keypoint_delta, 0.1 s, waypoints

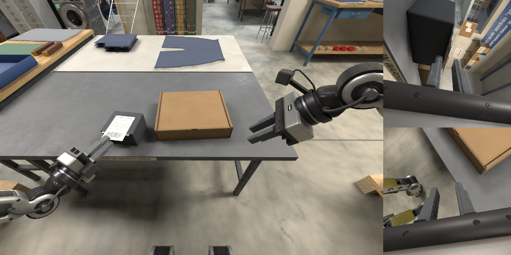R 165 306 254, -54 82 20, 35 0 94, 30. L -280 404 299, 46 0 89, 0 -100 0, 19. Base. Head 0 48. Camera 480, 0 74 67, 100 0 0

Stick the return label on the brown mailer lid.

R499500500500501501500501501 L504499507500500501499500501 B500500500 E497500
